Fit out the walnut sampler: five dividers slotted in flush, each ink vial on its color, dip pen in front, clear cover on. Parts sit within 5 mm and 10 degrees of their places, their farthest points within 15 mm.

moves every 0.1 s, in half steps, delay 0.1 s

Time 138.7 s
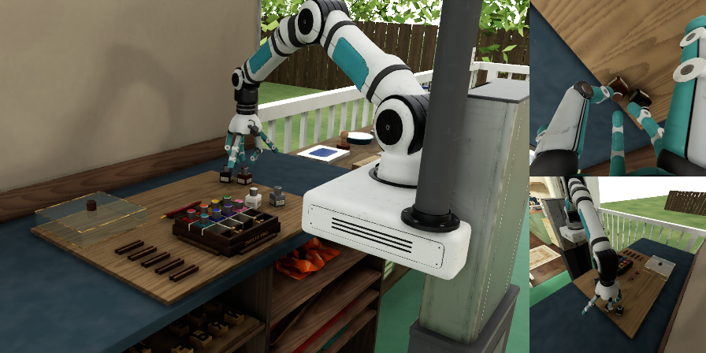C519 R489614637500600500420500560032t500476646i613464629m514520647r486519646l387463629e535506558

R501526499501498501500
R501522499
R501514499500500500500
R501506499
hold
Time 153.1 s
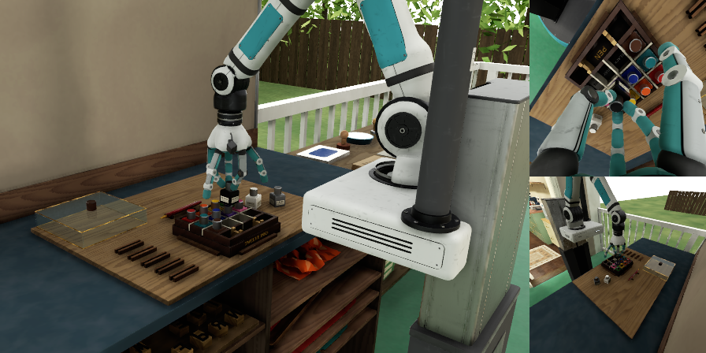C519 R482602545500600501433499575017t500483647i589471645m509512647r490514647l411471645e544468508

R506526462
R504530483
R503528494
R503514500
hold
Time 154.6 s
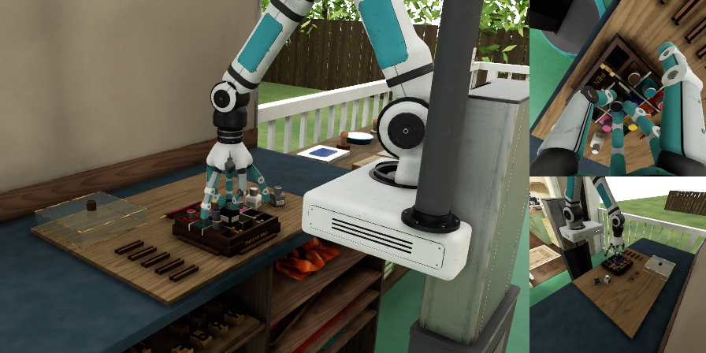C519 R483610535500600500436500577017t500483647i589471645m509512647r490514647l411471645e541468507

R499508501503498494500
R500516500
R503526500
R504530502
R504530502
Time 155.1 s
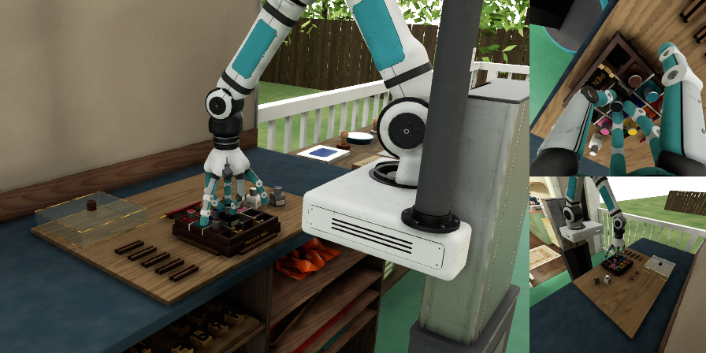C519 R482614535504600502435501576017t500483647i589471645m509512647r490514647l411471645e537471508

R503524500t500506497m498497498r503495497
Rt500502499m499499499r501498499
Rt500499500m500501500r500501500
R503498500r500501500
R503494500t500499500m501501500r500501500
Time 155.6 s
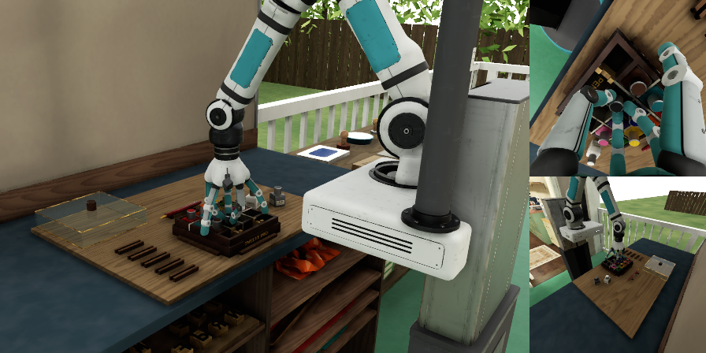C519 R483619535504600502435501576019t500482647i589471645m510513647r490514647l411471645e533473509

R503484500t500499500r499501500
R504474502
R509472513t500496500i502500499m503504500r497503500l498499499
R518474529500502500500t500495500i512496493m504506500r497504500l489496494
R530484551499506501500i513496492l484495491
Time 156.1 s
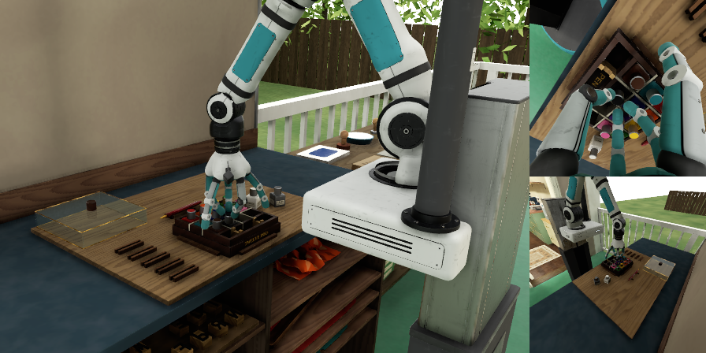C519 R483615536504600502435501576023t500480647i590471645m511514647r488516647l410471645e536471508

R542494570499506501500t500498499i513496492m502503500l485495490
R545498580501506501500i512496492l488496491
R548498583501508501500i509497493l491497493
R548498583499508501500i508498493
R549498585499508501500r500500499l496499497
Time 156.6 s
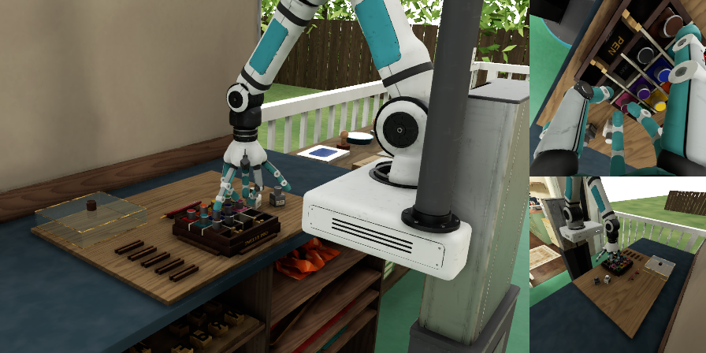C519 R493613555502600501440500580032t500476646i608465634m514519647r486520647l391465632e542470515

R551500583501508501500i503499497
R548498583501506501500
R548498583501506501500
R547498582500508500500
R543498572500506500500
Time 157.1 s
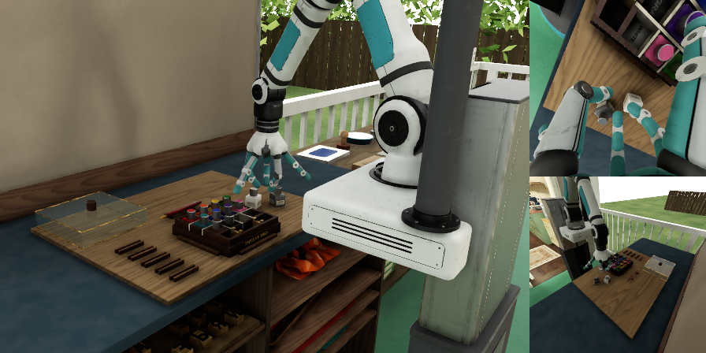C519 R506613579501600500445500584032t500476646i612464629m514519647r486519646l388464630e546473526

R534500558501506501500
R522504537
R513506518
R505504506
hold
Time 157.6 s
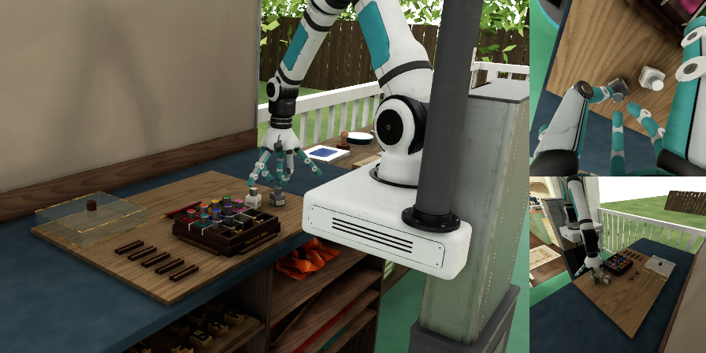C519 R514614593500600500449500586032t500476646i612464629m514519647r486519646l388464630e549476533

hold
hold
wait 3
R500496497
hold
R501498499
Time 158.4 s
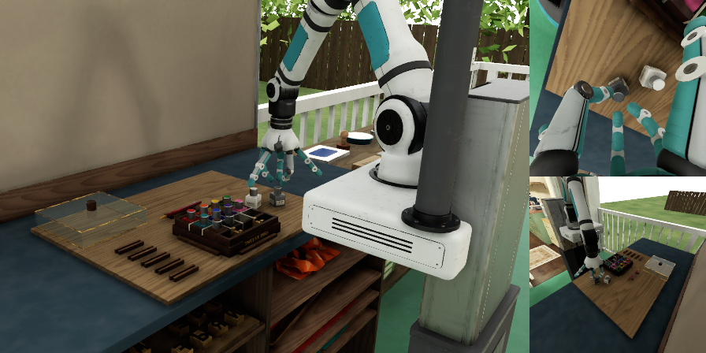C519 R514614593500600500449500586032t500476646i612464629m514519647r486519646l388464630e549476533

hold
hold
R500506500
R500514500
R501522501
R501524501
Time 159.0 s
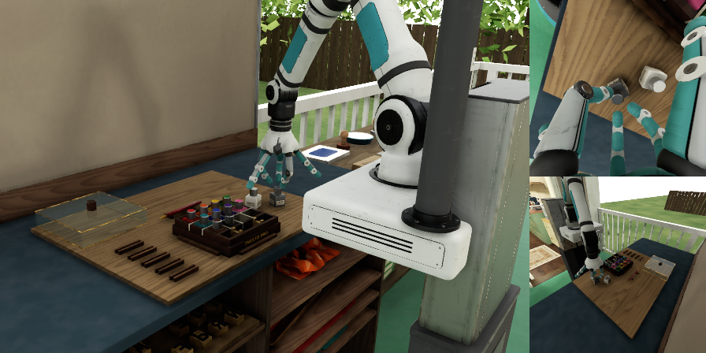C519 R514616593500600500449500586032t500476646i612464629m514519647r486519646l388464630e548477534

R501522499
R501516499
R501508499
hold
hold
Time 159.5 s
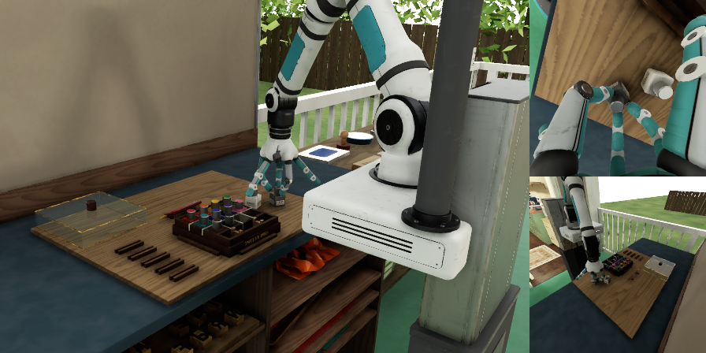C519 R514621593500600500449500586032t500476646i612464629m514519647r486519646l388464630e546479537

Rt500501500m499499500r500499500
Rt500504500m497496500r502497500
hold
Rt500504500m497496500r503497500
Rt500504500m497496500r503497500
Rt500504500m497496500r503497500
Rt500504500m497496500r503496500
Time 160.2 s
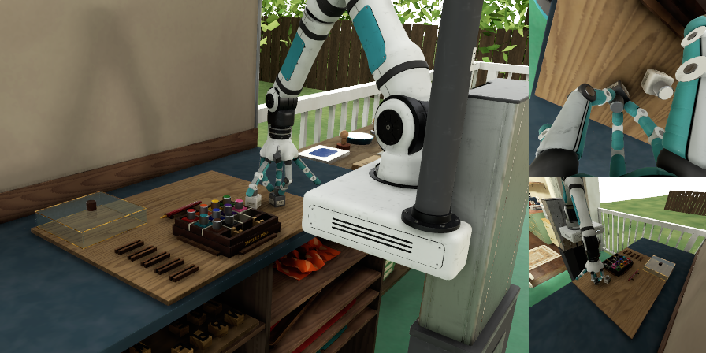C519 R514621593500600500449500586022t500481646i612464629m511515647r488516646l388464630e546479537

Rt500500499m499499499r500499500
Rt500503498i499500501m497497498r502497498l501500500
Rt500506496i496501503m496495496r503496496l504501503
R501496499i494502505r503496497l507502506
R501484499i494502505l506502505
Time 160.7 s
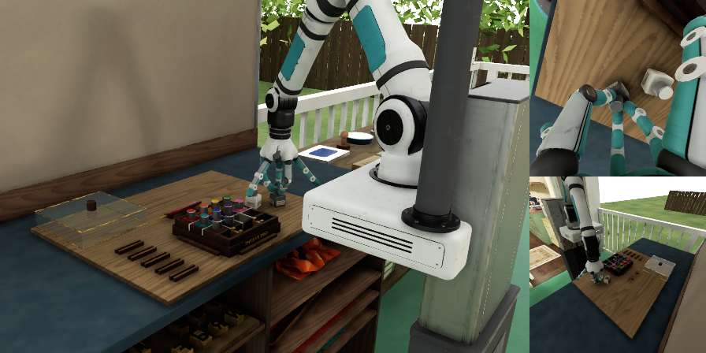C519 R514621593500600500449500586018t500482646i611464630m510513647r489514646l391465633e546479537

R501470499i494502505l504501503
R499448493500498500500i494502505l503501502
R495430483500496500500i494502504m497496498
R485430462500492500500i494502504
R473444443500486500500i494502504l499500499
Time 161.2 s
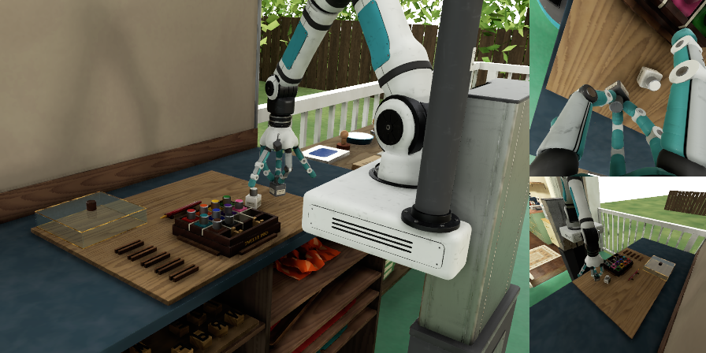C519 R513610591500600500447500585018t500483646i602467637m509512646r489514646l402468641e549474531

R466466426500482500500i494502504
R460484417500478500500i494502504
R459494413499478499500i493502504
R459498413497478500500i494502503
R462500413499478501500
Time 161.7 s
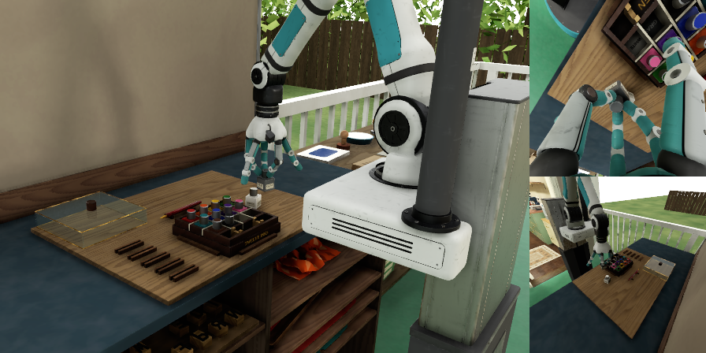C519 R503602571501600501433500575018t500483646i594469643m510512647r489514646l405469643e550468516

R462498413499478501500
R463500417499478501500
R467504428499480501500
R477516448499486501500
R487526468499492501500
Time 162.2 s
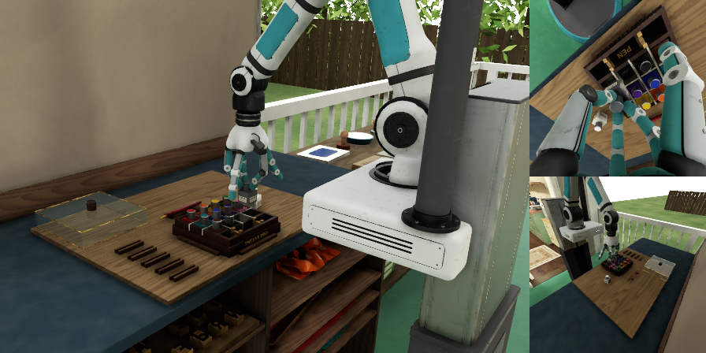C519 R492603548501600500419500559018t500483646i590471645m510512647r489514646l405469643e549466508

R495528486
R500522494
R501512499
R503502500
hold
